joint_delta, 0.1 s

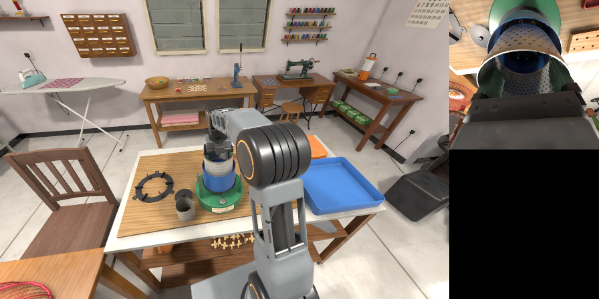R joints 0 21 93 1 66 8, 527 2 260, 0 1 -100, -14 -99 -1, 83. Torso joints 506. Base. Camera 21 140 744, 73 -24 -64, -31 -95 0

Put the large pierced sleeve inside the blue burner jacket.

R499525533499441501505 B500500500
